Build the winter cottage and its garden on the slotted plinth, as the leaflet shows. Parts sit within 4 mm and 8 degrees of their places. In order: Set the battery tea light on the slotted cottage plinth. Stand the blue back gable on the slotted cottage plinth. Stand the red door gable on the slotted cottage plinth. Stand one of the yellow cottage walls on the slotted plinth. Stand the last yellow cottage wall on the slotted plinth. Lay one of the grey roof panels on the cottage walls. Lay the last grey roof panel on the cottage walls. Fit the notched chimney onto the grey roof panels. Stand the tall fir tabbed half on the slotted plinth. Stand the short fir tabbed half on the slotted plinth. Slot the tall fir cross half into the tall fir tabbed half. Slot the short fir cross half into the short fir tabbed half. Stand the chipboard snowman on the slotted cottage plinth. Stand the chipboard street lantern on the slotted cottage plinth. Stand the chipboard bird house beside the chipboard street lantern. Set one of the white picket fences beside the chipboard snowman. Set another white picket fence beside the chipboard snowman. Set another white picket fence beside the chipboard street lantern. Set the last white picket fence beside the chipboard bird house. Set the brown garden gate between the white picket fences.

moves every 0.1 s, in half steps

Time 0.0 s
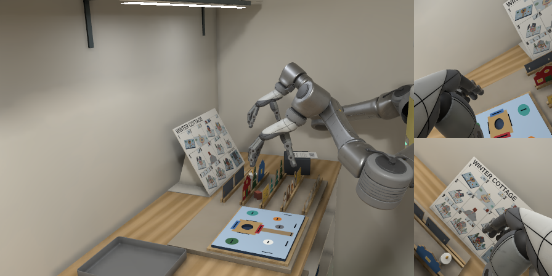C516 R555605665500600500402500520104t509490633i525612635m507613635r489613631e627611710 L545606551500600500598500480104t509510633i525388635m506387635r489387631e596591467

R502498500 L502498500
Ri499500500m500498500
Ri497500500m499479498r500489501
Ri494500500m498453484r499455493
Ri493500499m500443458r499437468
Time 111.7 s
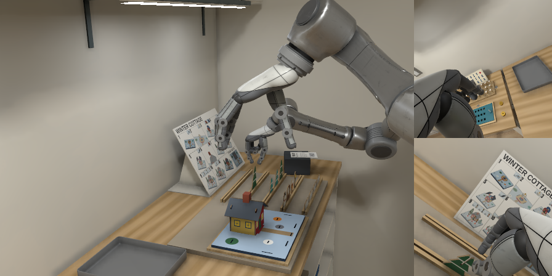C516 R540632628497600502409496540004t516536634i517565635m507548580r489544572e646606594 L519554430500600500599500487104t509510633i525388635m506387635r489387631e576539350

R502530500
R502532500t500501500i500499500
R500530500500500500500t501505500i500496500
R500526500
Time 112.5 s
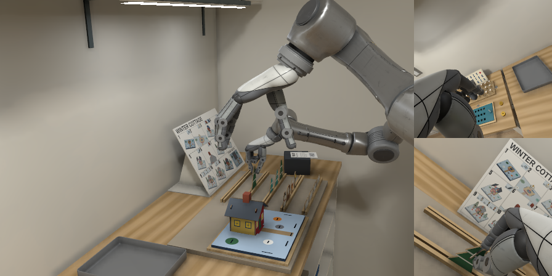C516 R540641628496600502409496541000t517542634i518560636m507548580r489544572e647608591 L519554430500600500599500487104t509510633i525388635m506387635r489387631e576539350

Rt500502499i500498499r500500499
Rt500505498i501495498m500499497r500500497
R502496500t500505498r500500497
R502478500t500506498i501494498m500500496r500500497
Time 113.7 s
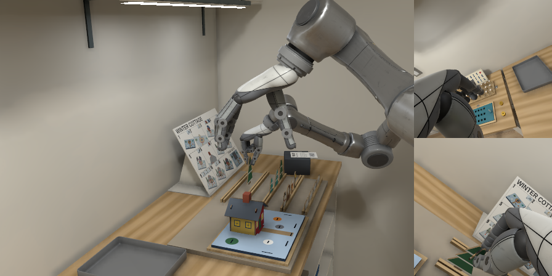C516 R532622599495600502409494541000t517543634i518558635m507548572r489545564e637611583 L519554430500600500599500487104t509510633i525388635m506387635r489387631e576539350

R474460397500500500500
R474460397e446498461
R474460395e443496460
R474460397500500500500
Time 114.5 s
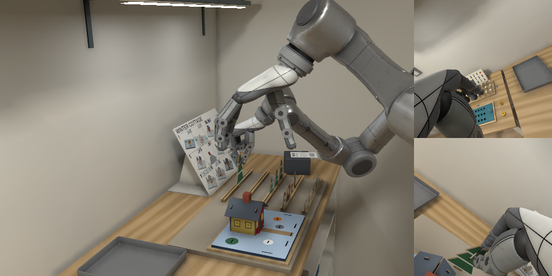C516 R520605556494600503409494542000t517543634i518558635m507548572r489545564e613609563 L519554430500600500599500487104t509510633i525388635m506387635r489387631e576539350

R477460399499500502500t500506498
R477462399t500506498e443474450
R475470401t500505498e444466472
R479508419500500500500t500505498e466474496
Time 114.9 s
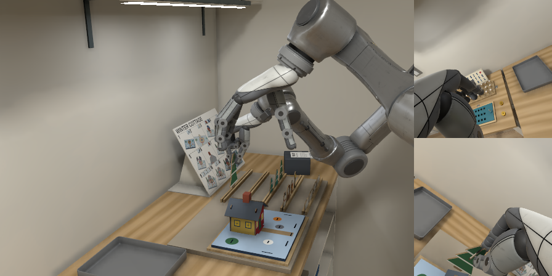C516 R515598536493600503410493542000t517543634i518558635m507548572r489545564e601604553 L519554430500600500599500487104t509510633i525388635m506387635r489387631e576539350

R486552440t500505498e496494507
R493588471500500502500t500506499e524518507
R501606494t500506499e543532507
R505616503499500502500t500506499e548534505
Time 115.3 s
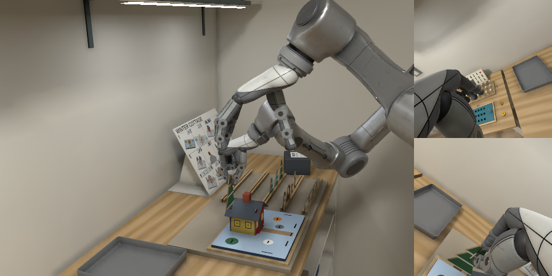C516 R511614525493600504410492542000t517543634i518558635m507548572r489545564e604606554 L519554430500600500599500487104t509510633i525388635m506387635r489387631e576539350

R503614503t500506498e546530504
R503596505t500506498e535524500
R503572503t499505498e525516500
R503540503t499505498
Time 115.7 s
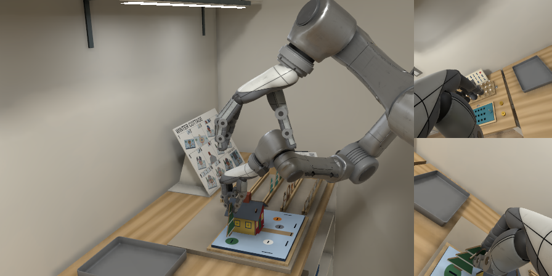C516 R511634525493600504410492542000t517543634i518558635m507548572r489545564e612611554 L519554430500600500599500487104t509510633i525388635m506387635r489387631e576539350

Rt499505498
Rt499506498
R503498503t499506498
Rt499506498
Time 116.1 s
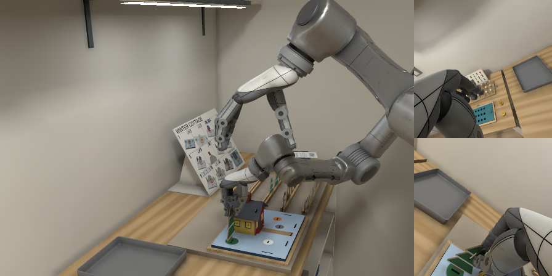C516 R512636525492600504410491542000t517543634i518558635m507548572r489545564e613612554 L519554430500600500599500487104t509510633i525388635m506387635r489387631e576539350

Rt499506498
R503498503t499506498
R503498505t499506498
Rt499506498
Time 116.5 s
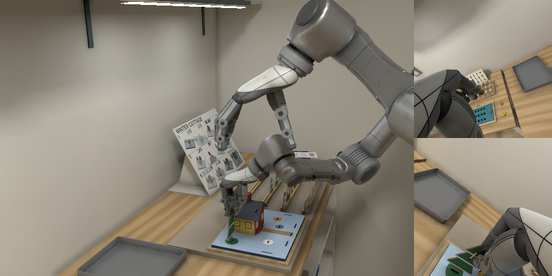C516 R512636526492600504410491542000t517543634i518558635m507548572r489545564e613612555 L519554430500600500599500487104t509510633i525388635m506387635r489387631e576539350

Rt499505498
Rt499505498
Rt499506498
R502502501t499506499
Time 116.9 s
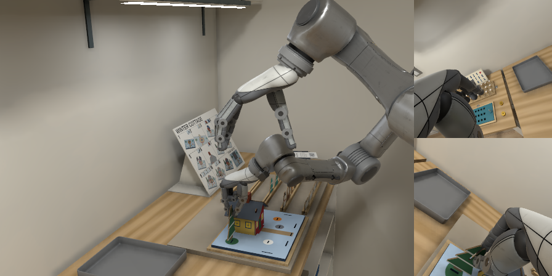C516 R512636526492600504410491542000t517543634i518558635m507548572r489545564e613612555 L519554430500600500599500487104t509510633i525388635m506387635r489387631e576539350

R502506501495500497500t499506499
R502506501t499506498
R502500501498498499500t499506498
R502498501t499505498
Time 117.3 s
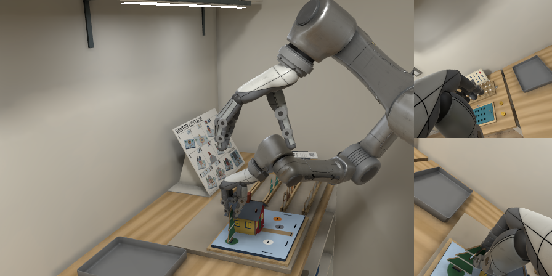C516 R512637526494600502409494542000t517543634i518558635m507548572r489545564e614612555 L519554430500600500599500487104t509510633i525388635m506387635r489387631e576539350

Rt499505498
Rt499506498
Rt499506498
R502500501498502499500t499506498
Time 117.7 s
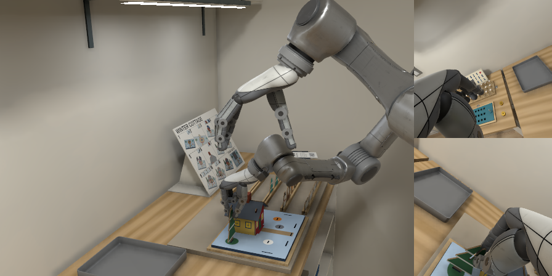C516 R512637526494600501409494542000t517543634i518558635m507548572r489545564e614612555 L519554430500600500599500487104t509510633i525388635m506387635r489387631e576539350

R502502501t499506498
R500504502t499506498
R502504501t499506498
R502506501t499506498
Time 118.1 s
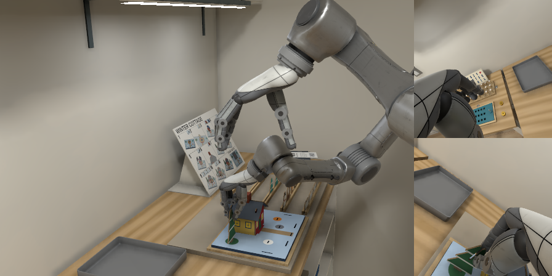C516 R512638526495600500410495543000t517543634i518558635m507548572r489545564e614612554 L519554430500600500599500487104t509510633i525388635m506387635r489387631e576539350

Rt499506498
R502502501t499506498
Rt499506498
Rt499505498
Rt499505498
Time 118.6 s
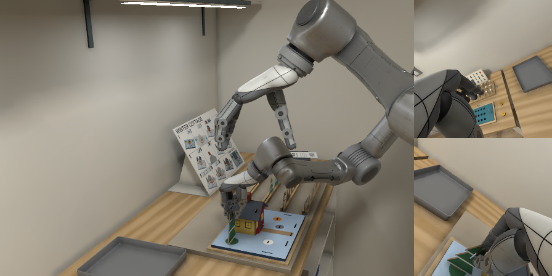C516 R512639526495600501410495543000t517543634i518558635m507548572r489545564e614612554 L519554430500600500599500487104t509510633i525388635m506387635r489387631e576539350

R502500501t499505499i501495499
R502504501t498504499i500496499r500500501
R502506501500498502500t498504499m500499501
Rt499504499i501497499r500500502
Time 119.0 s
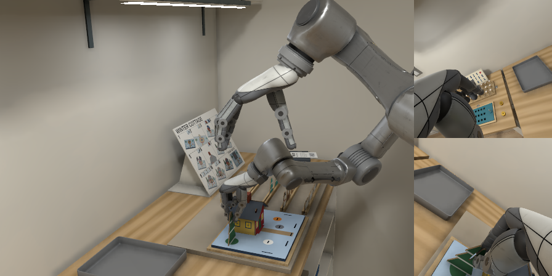C516 R512640525494600501409494542000t517543634i518558636m507547573r489545564e614612554 L519554430500600500599500487104t509510633i525388635m506387635r489387631e576539350

Rt499502499i500498499r500500501
Rt500501500i500500501m500501499r500500499
R503498503t500499500i500501500
Ri500500499
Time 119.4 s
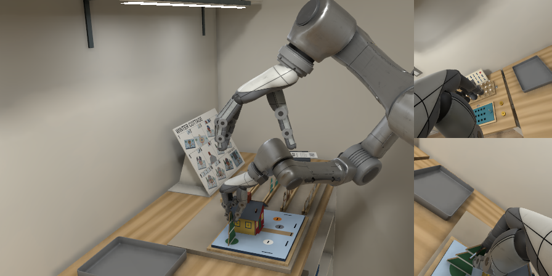C516 R512640526494600501409494542000t517542634i518559636m507548572r489545564e614613555 L519554430500600500599500487104t509510633i525388635m506387635r489387631e576539350

Rt500498500i500500499
Rt500499500i499506501
Rt499496499i498512500m500500501
Rt499494499i498516499m500499504r500499504
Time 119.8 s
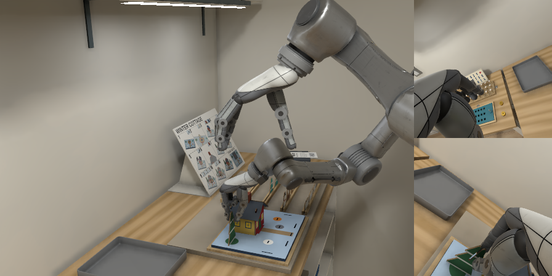C516 R512640526494600501409494542002t516538634i517563637m507548573r489545564e615613555 L519554430500600500599500487104t509510633i525388635m506387635r489387631e576539350

Rt499496500i499506498m500499505r500499505
Ri500500499m500500502r500499505
Rm500500502r500500504
Rt500501500m500500502
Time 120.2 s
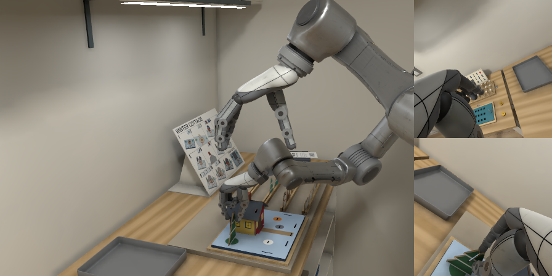C516 R512640526494600501409494542006t516535634i517567635m507547577r489543570e615613555 L519554430500600500599500487104t509510633i525388635m506387635r489387631e576539350

Rm500499504
Rm500500502
Rm500500502
Rt500503500i500498500
Rt501505500i501497500
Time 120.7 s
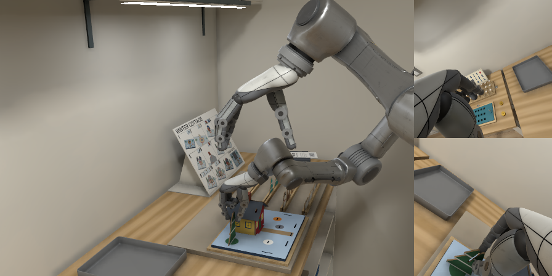C516 R512640526494600501409494542004t516536634i517566635m507547580r489544571e614613555 L519554430500600500599500487104t509510633i525388635m506387635r489387631e576539350

Ri501496500
Rt500501500i500498500
Rt500502499i500498499m500500498r500500499
Rt500501500i499500500m499500500r500500501
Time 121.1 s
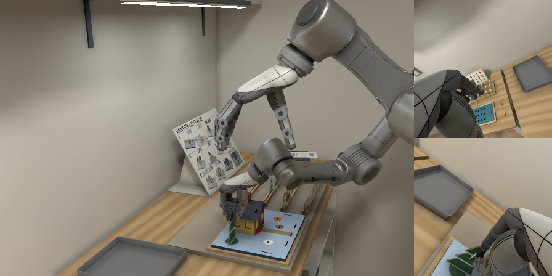C516 R512640526494600501409494542000t517540634i517562635m507547580r489544571e614613555 L519554430500600500599500487104t509510633i525388635m506387635r489387631e576539350

Rr500500501
Rt500501500i500499500m500500499r500500499
Rt500502499m500500497r500500497
Rt500499500i500499500m500500501r500499500
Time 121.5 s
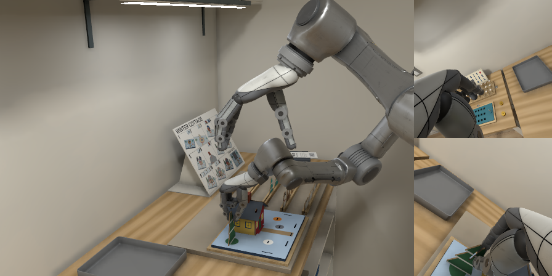C516 R512640526494600501409494542000t517542634i517561635m507547578r489544570e614613555 L519554430500600500599500487104t509510633i525388635m506387635r489387631e576539350

Rt500501500m500500501r500500501
Rm500500499r500500499
Rm500500498
Rt500498500i500502500m500500499r500500499
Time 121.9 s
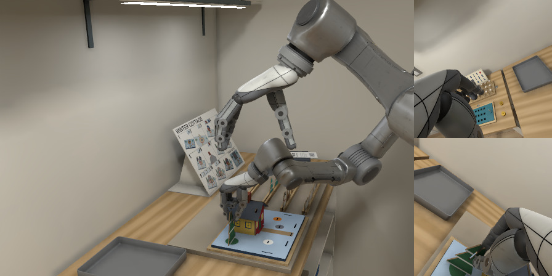C516 R512640526494600501409494542000t517542634i517561635m507547578r489543569e615613555 L519554430500600500599500487104t509510633i525388635m506387635r489387631e576539350

Rt499494500i500504500m500500502r500500502
Rt499493500
hold
hold
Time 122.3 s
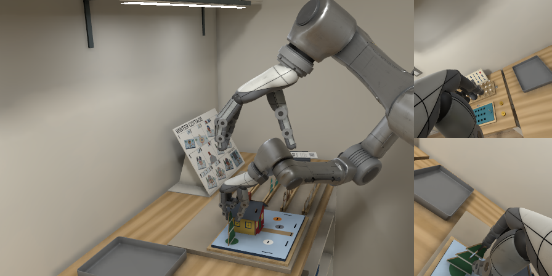C516 R512640526494600501409494542004t516535634i517565635m507547580r489543571e614613555 L519554430500600500599500487104t509510633i525388635m506387635r489387631e576539350

hold
Ri499501500
hold
hold
Rt500502501i500498501
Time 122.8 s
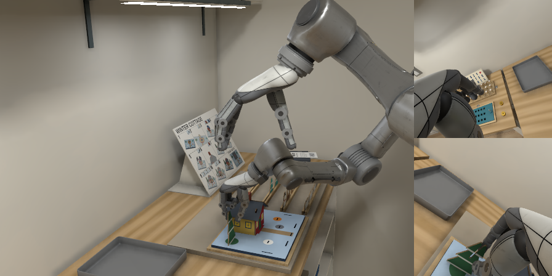C516 R512640526494600501409494542005t516535634i517565635m507547580r489543571e614613555 L519554430500600500599500487104t509510633i525388635m506387635r489387631e576539350

Rt500504501i500497501
Rt501505500i501496500
Rt501504499i501495499m500500499r500500499
Rt500501500i500499500m500499500r500500501
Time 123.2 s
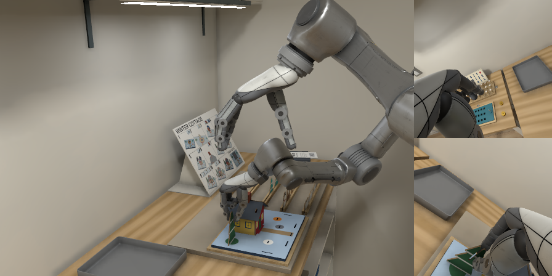C516 R512640526494600501409494542000t517540634i518560635m507547580r489543571e614613555 L519554430500600500599500487104t509510633i525388635m506387635r489387631e576539350

Rm500500501r500500501
Rm500500501
hold
hold
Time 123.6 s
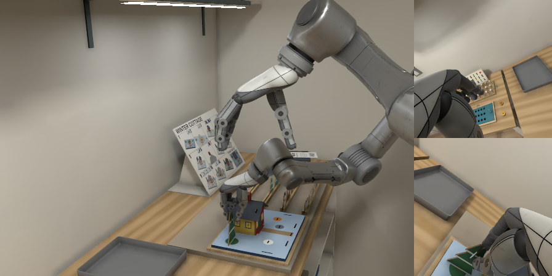C516 R512640526494600501409494542000t517540635i517561636m507547581r489543572e614613555 L519554430500600500599500487104t509510633i525388635m506387635r489387631e576539350

hold
Rt500498500i500502500
R502496501t499496500i499504500
hold
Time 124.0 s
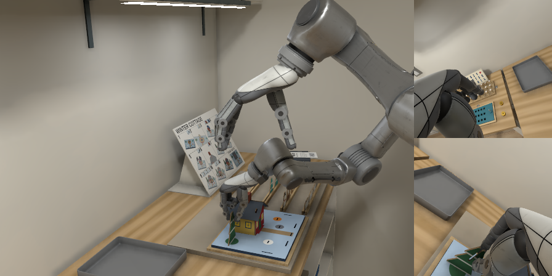C516 R512639526494600501409494542002t516537635i517564636m507547581r489543572e614613555 L519554430500600500599500487104t509510633i525388635m506387635r489387631e576539350

hold
hold
hold
hold
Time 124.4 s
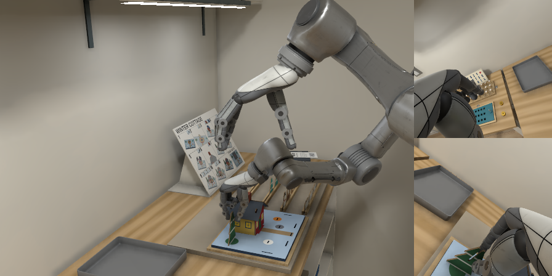C516 R512639526494600501409494542004t516535635i517565636m507547581r489543572e614612555 L519554430500600500599500487104t509510633i525388635m506387635r489387631e576539350

hold
hold
hold
R509470512
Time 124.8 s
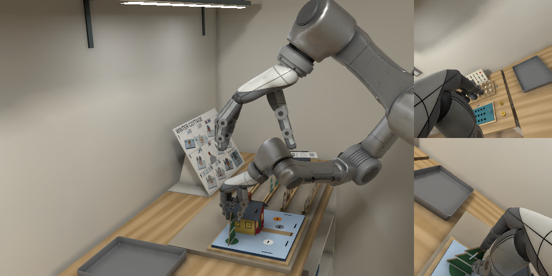C516 R512639526494600501409494542004t516535635i517565636m507547581r489543572e614612555 L519554430500600500599500487104t509510633i525388635m506387635r489387631e576539350

R515442527
R526430551
R535434572e510488553
R543442587500500498500e519488563
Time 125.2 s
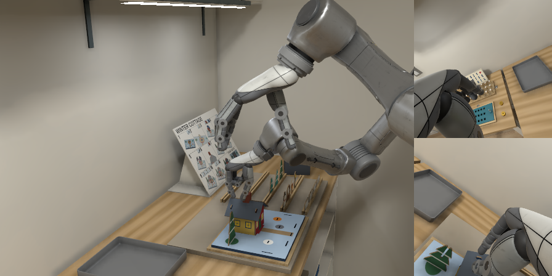C516 R517625538494600501409494542004t516535635i517565636m507547581r489543572e616611562 L519554430500600500599500487104t509510633i525388635m506387635r489387631e576539350

R546448594e525490564
R547454598501500498500e533490562
R547460598e537488561
R547464598e539486563
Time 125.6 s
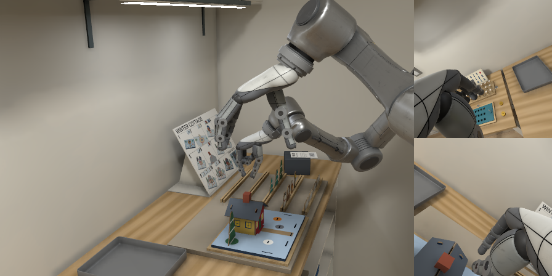C516 R527616558495600501409495542004t516535635i517565636m507547581r489543572e624609576 L519554430500600500599500487104t509510633i525388635m506387635r489387631e576538350

R549468597
R549470597
R550470599
R548474600
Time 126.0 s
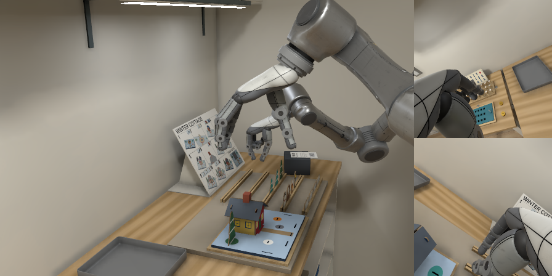C516 R537610579495600501409495542004t516535635i517565636m507547581r489543572e635606588 L519554430500600500599500487104t509510633i525388635m506387635r489387631e576539350

R548476600501500498500
R550482599
R550486599
R550494601
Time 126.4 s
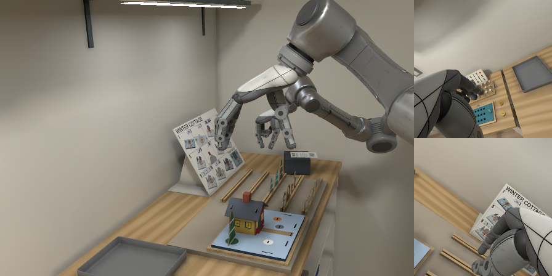C516 R547607600496600501409496541004t516535635i517565636m507547581r489543572e647602598 L519554430500600500599500487104t509510633i525388635m506387635r489387631e576539350

R550502601
R550516599500498500500
R546532594
R542552585502500500500
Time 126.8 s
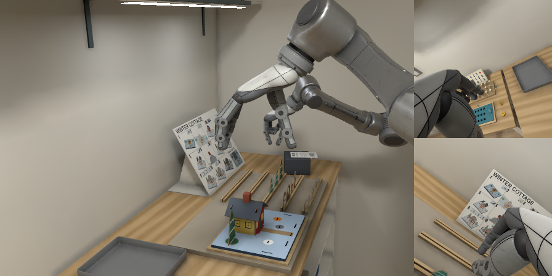C516 R557612621496600501409496540004t516535635i517565636m507547581r489543572e661598604 L519554430500600500599500487104t509510633i525388635m506387635r489387631e576539350

R537570571
R527586553
R518598535
R510590516
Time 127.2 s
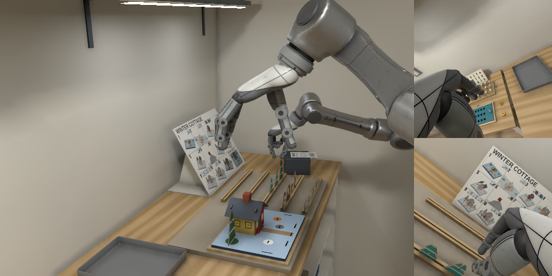C516 R562630632496600501409496540004t516535635i517565636m507547581r489543572e670601601 L519554430500600500599500487104t509510633i525388635m506387635r489387631e576539350

R505570505502500500500
R501538498
R501512498
hold
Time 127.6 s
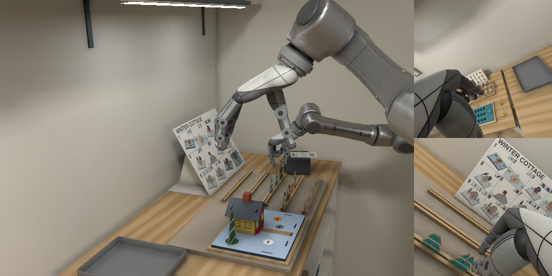C516 R563638633497600502409496540004t516535635i517565636m507547581r489543572e671603598 L519554430500600500599500487104t509510633i525388635m506387635r489387631e576539350

hold
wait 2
R501496496
R501496494
hold
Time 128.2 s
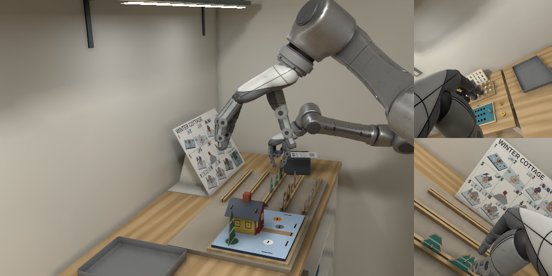C516 R563638632497600502409496540004t516535635i517565636m507547581r489543572e671604598 L519554430500600500599500487104t509510633i525388635m506387635r489387631e576539350

hold
hold
R500514500
R498528500498500499500t501504500i501497500
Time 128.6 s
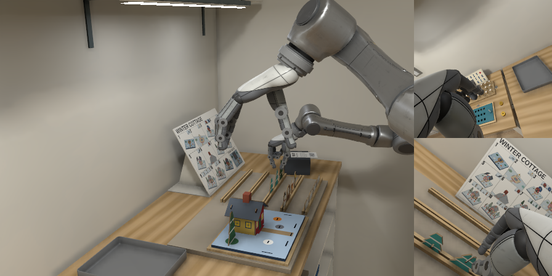C516 R562639632497600502409496540004t516535635i517565636m507547581r489543572e671604598 L519554430500600500599500487104t509510633i525388635m506387635r489387631e576539350

R498536500t501507500i501494500
R500532500t501507500i501494500
R502520500t501506500i500493500
Rt500503499i500496499r500500499
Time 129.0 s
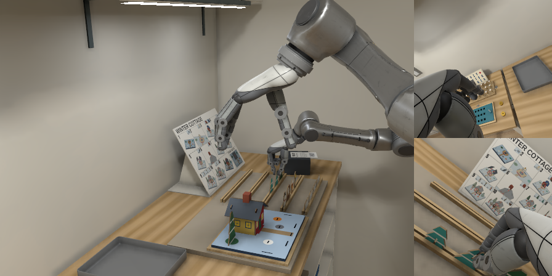C516 R562646632497600501409497540000t517542635i517559636m507547581r489543572e670605596 L519554430500600500599500487104t509510633i525388635m506387635r489387631e576539350

Rt501506497i501493497m500500497r500500497
hold
Rt501507498i501494498m500500496r500500497
Rm500500497r500500497
